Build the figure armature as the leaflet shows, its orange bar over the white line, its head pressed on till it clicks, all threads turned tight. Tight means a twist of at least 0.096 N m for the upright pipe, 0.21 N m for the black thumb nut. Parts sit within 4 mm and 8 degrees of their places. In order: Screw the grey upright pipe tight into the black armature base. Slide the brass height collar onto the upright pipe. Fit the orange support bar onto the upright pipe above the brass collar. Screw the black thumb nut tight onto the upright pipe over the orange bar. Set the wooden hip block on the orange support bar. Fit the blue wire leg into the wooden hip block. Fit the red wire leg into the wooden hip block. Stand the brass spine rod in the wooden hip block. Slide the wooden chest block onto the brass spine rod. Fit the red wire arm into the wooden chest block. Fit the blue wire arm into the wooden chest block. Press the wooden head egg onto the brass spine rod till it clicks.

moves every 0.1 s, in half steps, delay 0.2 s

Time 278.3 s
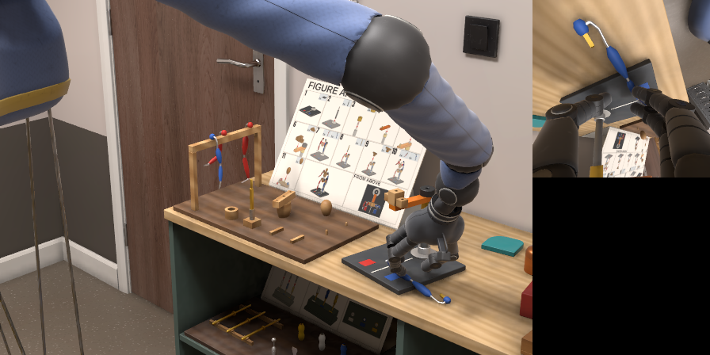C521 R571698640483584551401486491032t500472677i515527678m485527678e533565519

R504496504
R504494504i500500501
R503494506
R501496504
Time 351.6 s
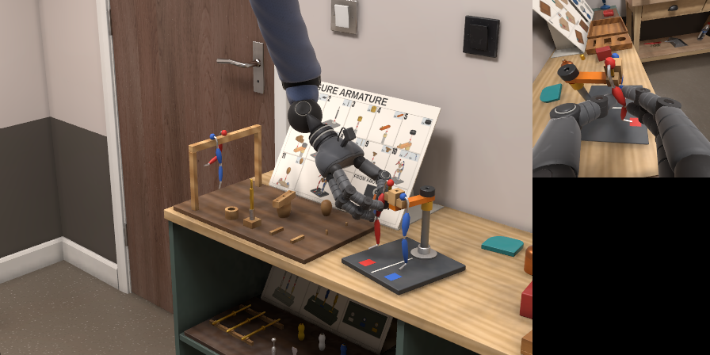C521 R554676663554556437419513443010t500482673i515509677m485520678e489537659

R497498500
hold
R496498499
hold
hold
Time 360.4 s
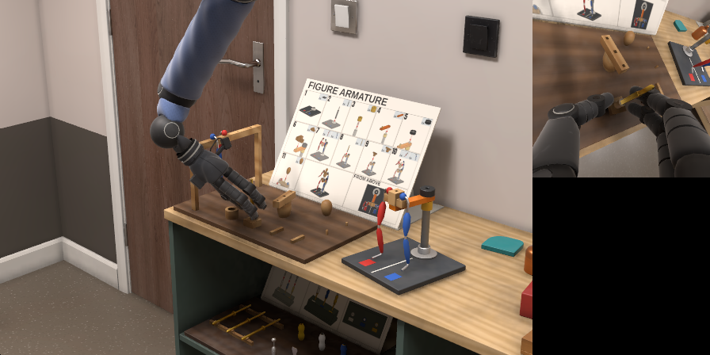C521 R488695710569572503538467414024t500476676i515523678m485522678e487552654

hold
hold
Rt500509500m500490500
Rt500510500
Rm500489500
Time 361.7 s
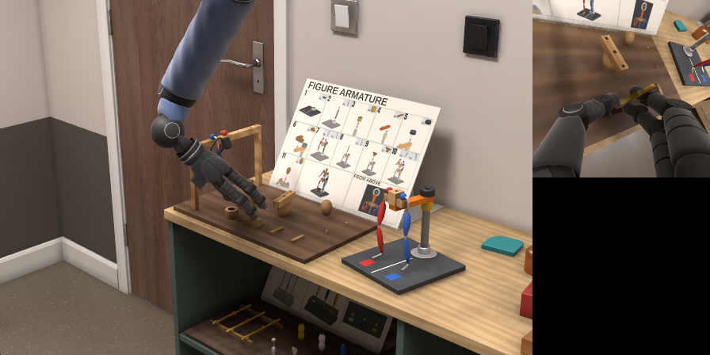C521 R488695710569572503538467414009t500485678i515523678m485512679e487551653

hold
hold
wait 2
R496498501
hold
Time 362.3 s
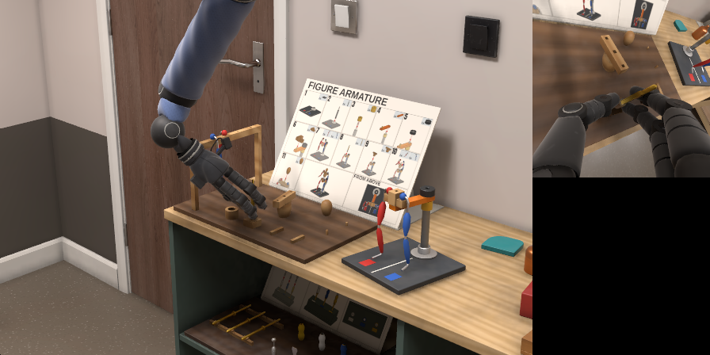C521 R488695710569572503538467414009t500486677i515523678m485512679e487551653

hold
hold
R497490500e502500483
R497480500e502502472
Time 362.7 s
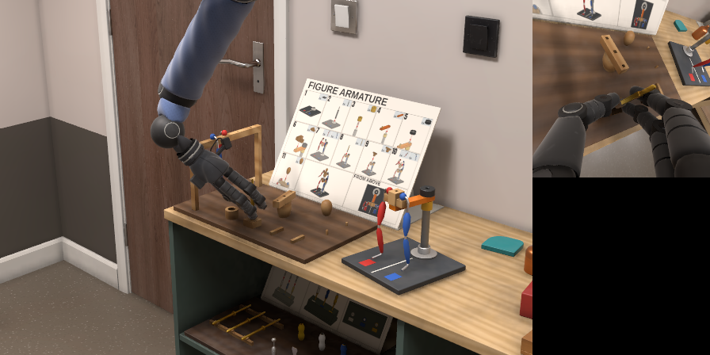C521 R488695710569572503538467414009t500486677i515523678m485512679e487552654

R496472499e504500467
R494472500e504498473
R497478500e504496479
R497484500e504494487
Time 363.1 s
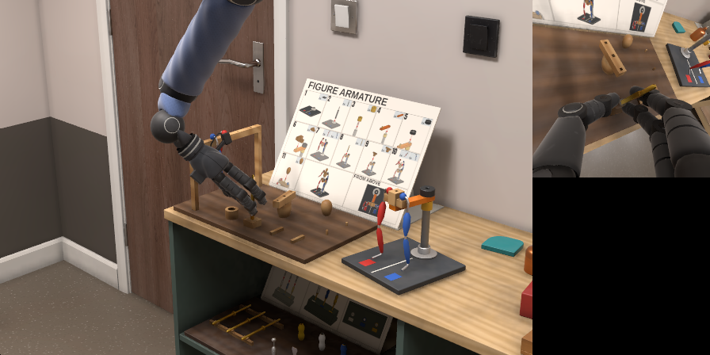C521 R488691710569572503538467414009t500486677i515523678m485512679e487552648

R497490500
hold
hold
R494496500
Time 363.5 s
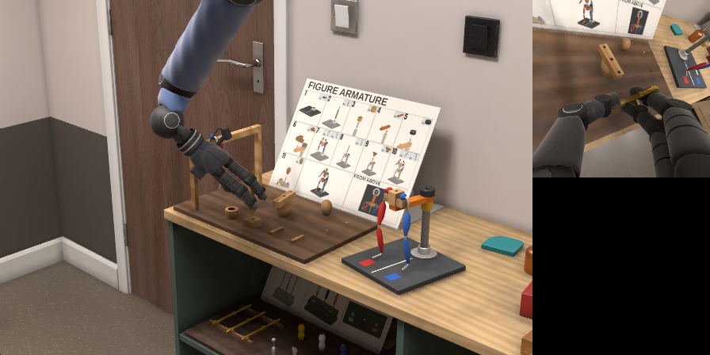C521 R488690710569572503538467414009t500486677i515523678m485512679e487552647

hold
hold
hold
R526474478500504500500
R557454455497506500500
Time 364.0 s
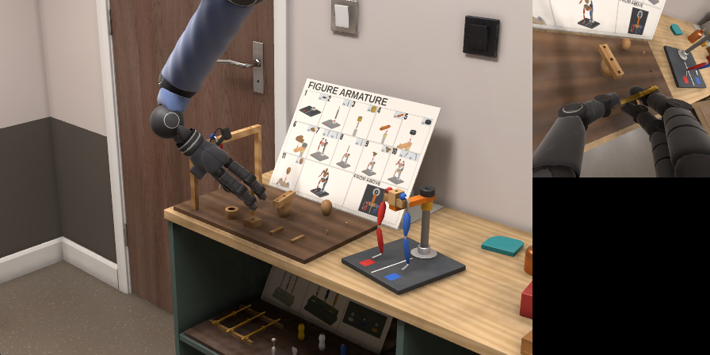C521 R488690710569572503538467414009t500486677i515523678m485512679e487552647

R572444439497508500500
R569444439500508500500
R569444439500508500500
R568446441497508500500e500450414
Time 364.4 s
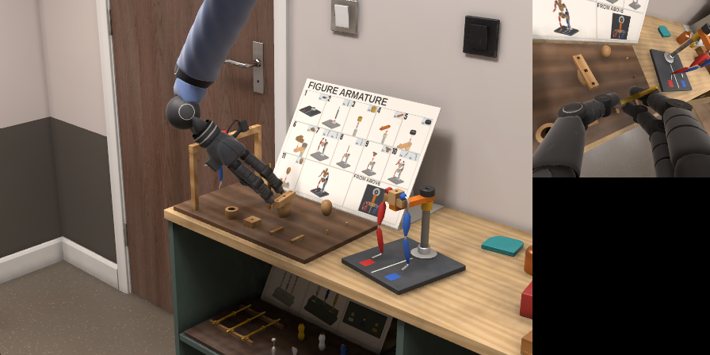C521 R500682700569572499534466413009t500486677i515523678m485512679e489544636

R567446442497508500500e497452417
R568444443499508499500e491460411
R567446439499508499500e484476398
R567446439499508499500e478486399
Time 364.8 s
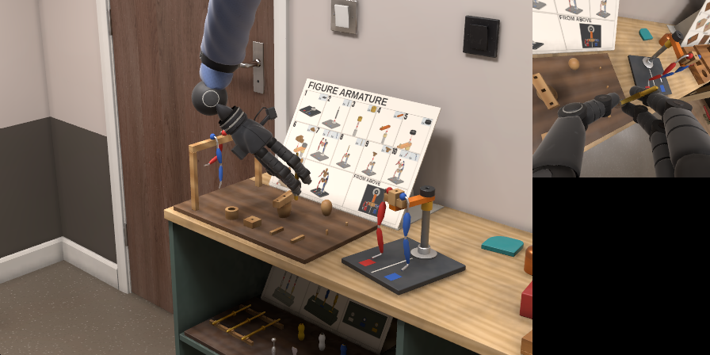C521 R517669686569572494529465411009t500486677i515523678m485512679e489532613

R567446439499506499500e476480410
R568444441497506497500
R570444442499508499500
R568446443499508499500
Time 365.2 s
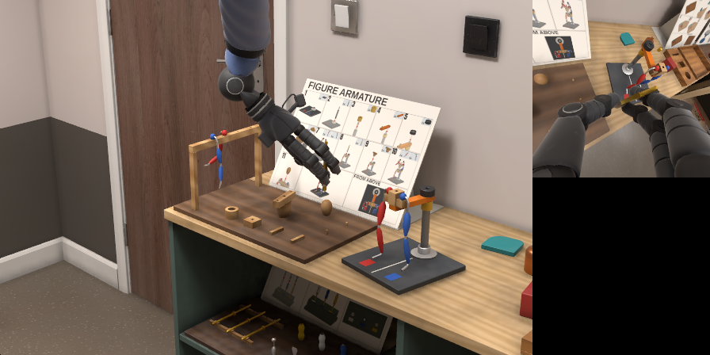C521 R529660675569572490525464410009t500486677i515523678m485512679e485529598

R565452446499506499500
R563462449499506499500
R553476459499506499500
R542490471
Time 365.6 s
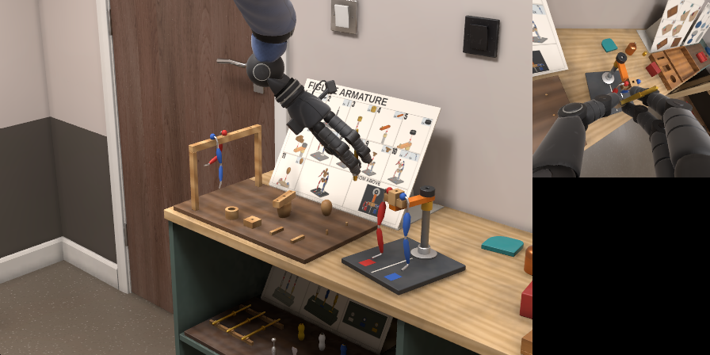C521 R544651663568572486520463409009t500486677i515523678m485512679e481525584

R528504485
R517512494
R506510500
R500506500
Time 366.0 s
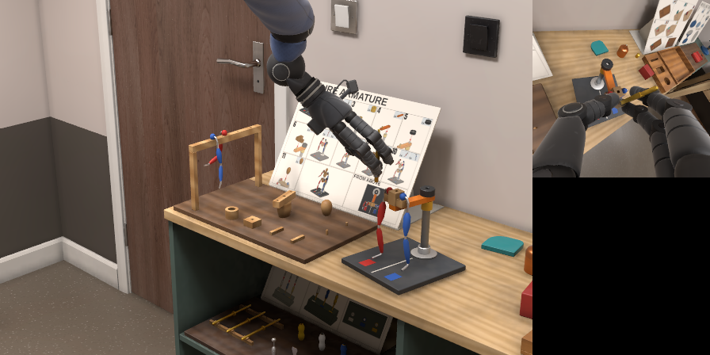C521 R553650658568572484518462409009t500486677i515523678m485512679e479524579

hold
hold
hold
hold
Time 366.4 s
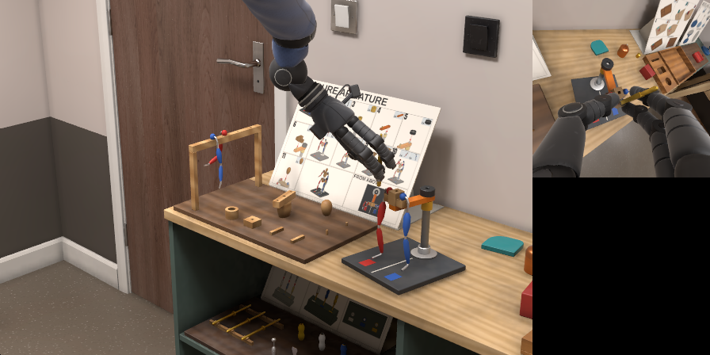C521 R554652658568571484518462409009t500486677i515523678m485512679e479525580

hold
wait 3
R515498495
R534500494500498500500
R539502494
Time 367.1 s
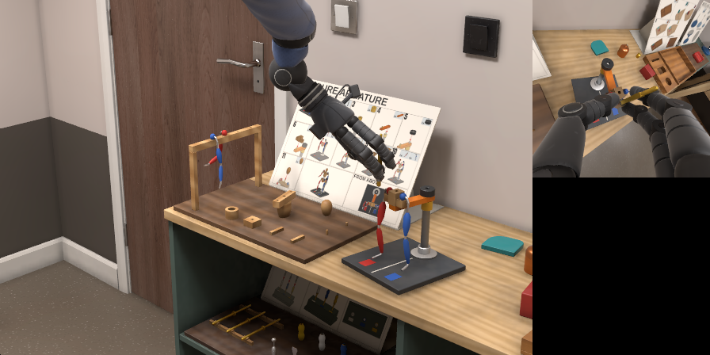C521 R554652658568571484518462409009t500486677i515523678m485512679e479525580

R531504494500496500500e503496506
R517508497e503496511
R507508498e503502508
R499508499
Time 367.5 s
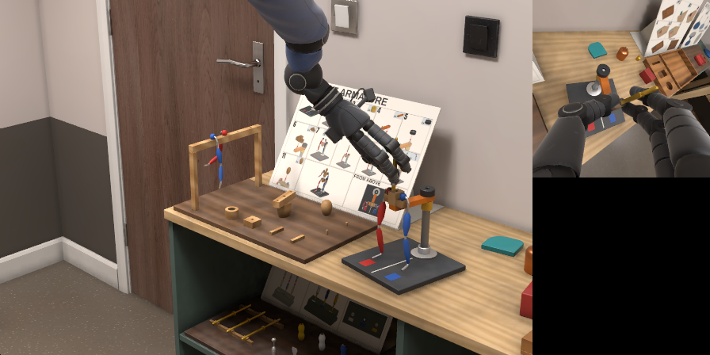C521 R562654656568571485520462410009t500486677i515523678m485512679e479524581

R496506499
hold
hold
hold
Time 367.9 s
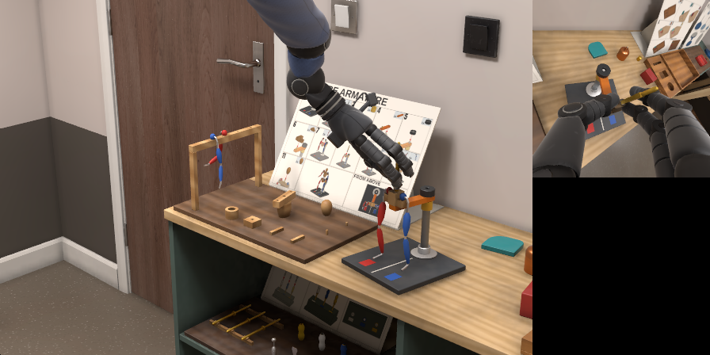C521 R563656656568571485520462410009t500486677i515523678m485512679e480524582

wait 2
R497502500
R497506500
R496506499
R497502500
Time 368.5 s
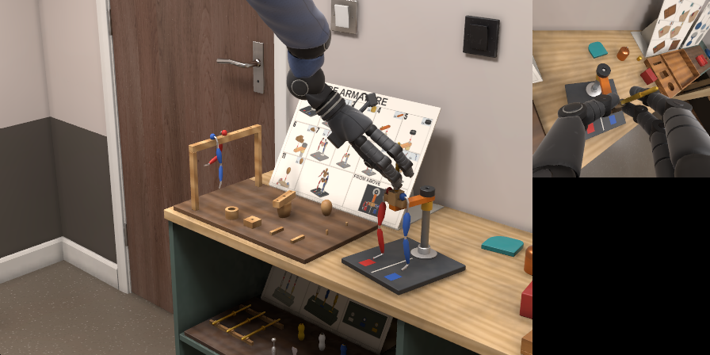C521 R563657656568571485520462410009t500486677i515523678m485512679e480525582

R497502500
hold
Rt500500499m500498499
Rm500497498
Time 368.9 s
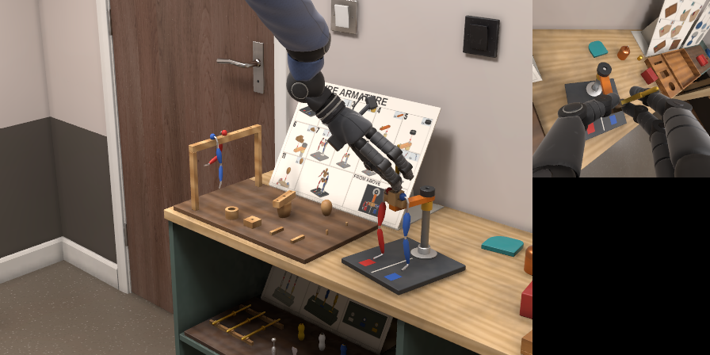C521 R563658656569571485520462410009t500486677i515523678m485512679e480525582

Rm500497498
Rt500501500m500498499
R496496499t500501500i500501500m500500501
Rt500499500i500503500m500501500
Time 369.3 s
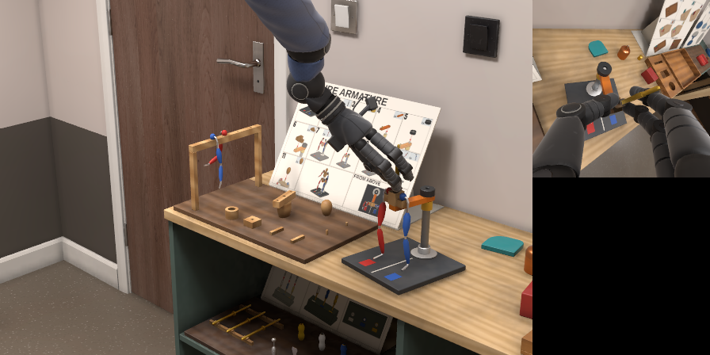C521 R563658656568571485520462410010t500485677i515523678m485513679e480525583

Rt500497500i500504500m500503500
Rt500495500i500505500m500504500
Rt500484500i500511500m500516499
Rt500482500i500509500m500514499
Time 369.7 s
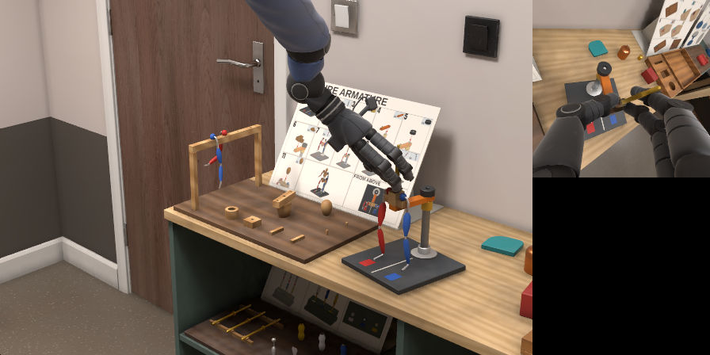C521 R563658656568571485520462410013t500484677i515525678m485514679e480525582

Rt500482500i500504500m500510499
Rt500494500i500498500
Rt500502500i500495500
R497494500t500505500i500495500
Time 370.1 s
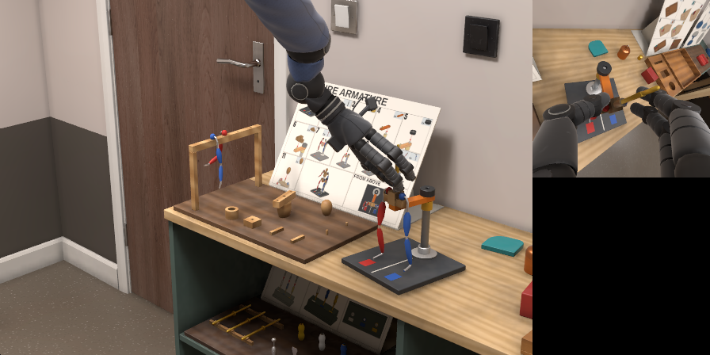C521 R563658656568571485520462410041t500468676i515534678m485528678e480525582

R497492500
R497488500
R497482500
R497468500
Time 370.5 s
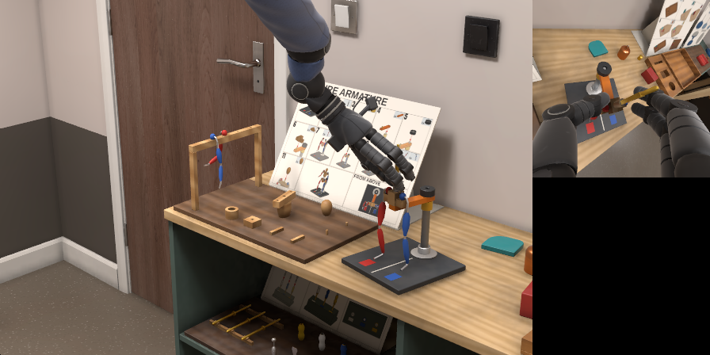C521 R563658656568571485520462410037t500470676i515529678m485529678e480525582

R497452500
R494432503
R492420506499500501500
R483420517497498506500
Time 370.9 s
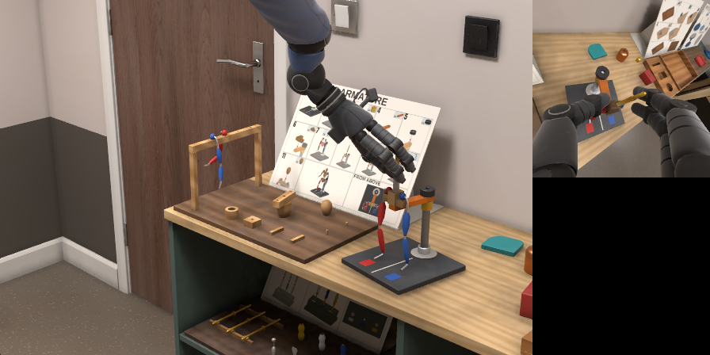C521 R563652656569571486520462410036t500470676i515528678m485529678e479524579

R471434533495494511500
R457454553492490514500
R445474569489488514500
R434488581486484512500e534490569
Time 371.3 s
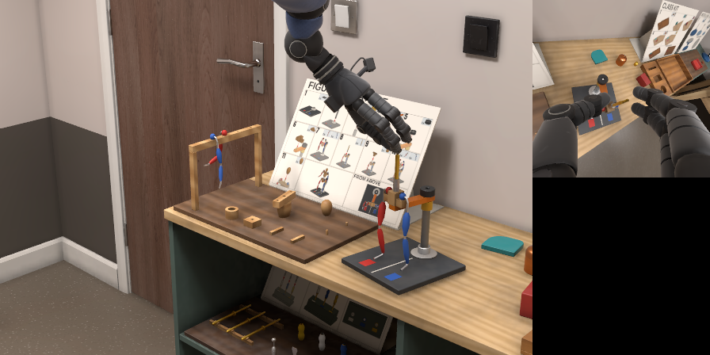C521 R560637660566574486524462411036t500470676i515528678m485529678e477521576

R428494583485482507500
R425496584484482502500
R422498584484482496500
R424498585484482499500e530500598
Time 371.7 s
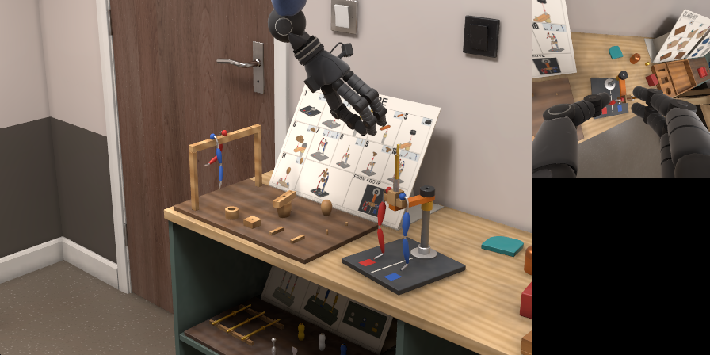C521 R548634675561578487537457418036t500470676i515528678m485529678e482519587

R427500585486482503500e526498597
R429508579489482512500e519496582
R436516572490484519500
R446524562492486526500
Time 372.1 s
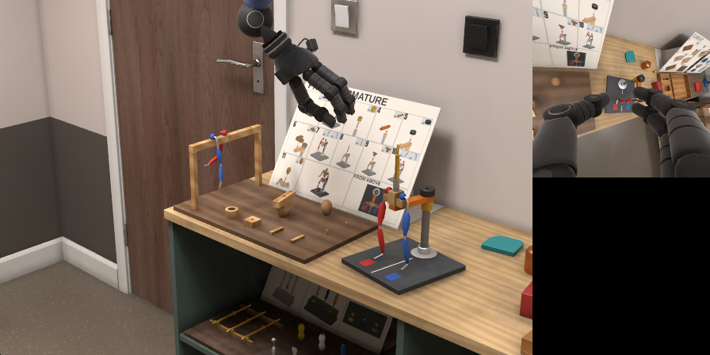C521 R531635695563577488549449430036t500470676i515528678m485529678e489519611

R452536556495486531500
R459552549499488535500
R464560546501488537500
R468570542502488538500m500499500
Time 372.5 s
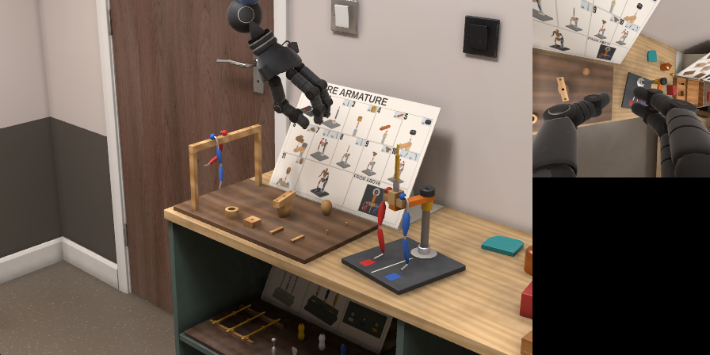C521 R521641706551585490563455437036t500470676i515528678m485529678e490520619

R470580540505490538500e500530523
R471586536505490538500e501532528
R474588533505490535500
R478590529506490531500
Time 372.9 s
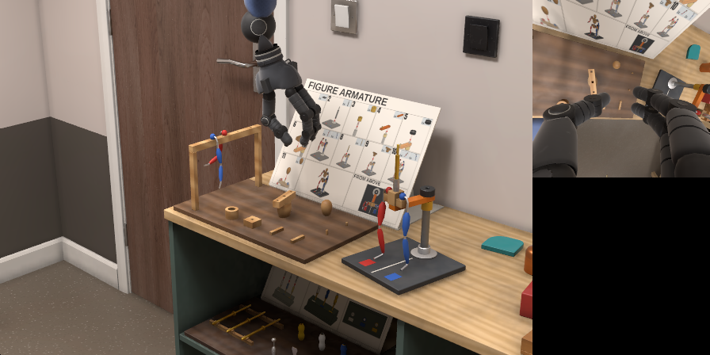C521 R513659717525597494579476443035t500470676i515528678m485528678e491526627

R482584522508492527500
R488570513506496520500
R490556507504498513500
R494536503503498506500
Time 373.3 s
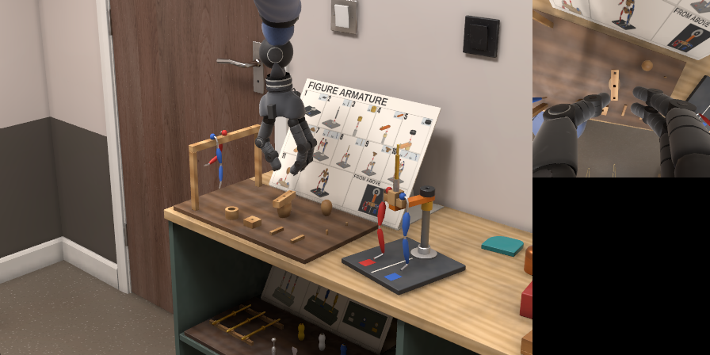C521 R508677723504600497585495448035t500470676i515528678m485528678e491535634

R496518501
R497506500
hold
hold
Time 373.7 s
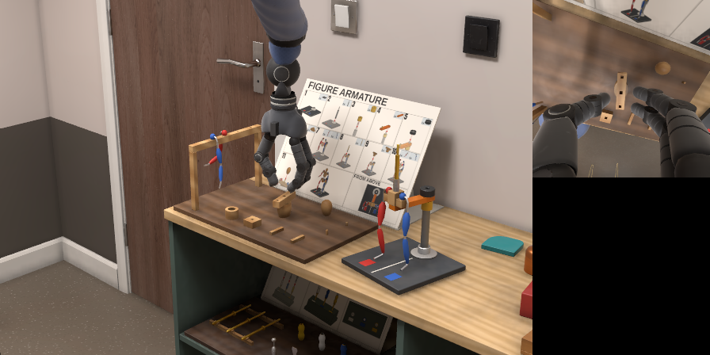C521 R507685724500600499586500448035t500470676i515528678m485528678e490538635

hold
hold
R497516500503500500500
R497532500
R496536499
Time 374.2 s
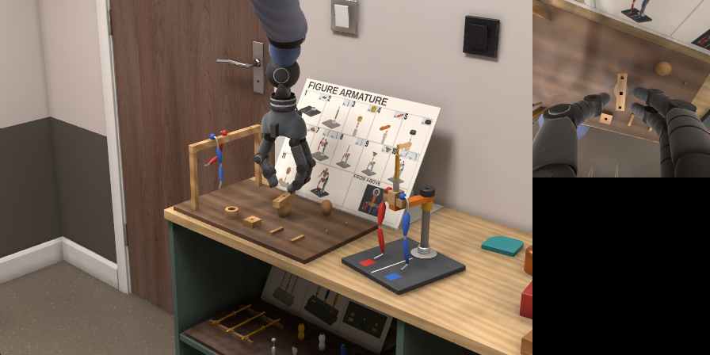C521 R507685724500600499586500448035t500470676i515528678m485528678e490538635

R497528500
R499518499
R499508499
hold
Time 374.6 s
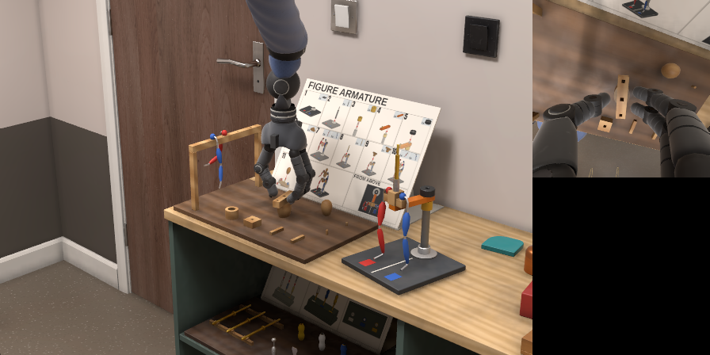C521 R507692724500600500586500448035t500470676i515528678m485528678e490541637

R496498499
hold
hold
Rt500503500i500496500m500496500
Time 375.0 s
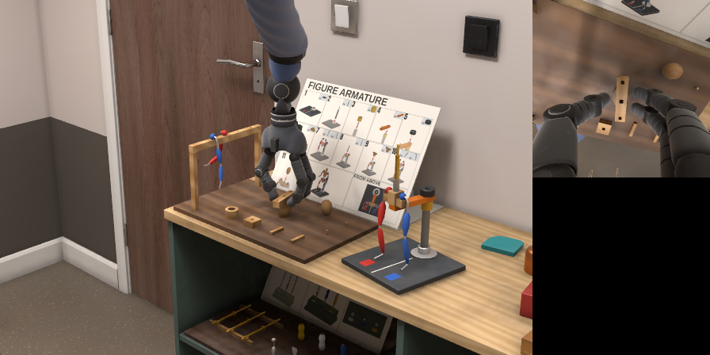C521 R507693724500600500586500448035t500470676i515528678m485528678e490542637

Rt500504500i500495500m500495500
Ri500495500
R497496500t500504500i500495500m500495500
Rt500504500i500495500m500495500
Rt500504500i500495500m500495500
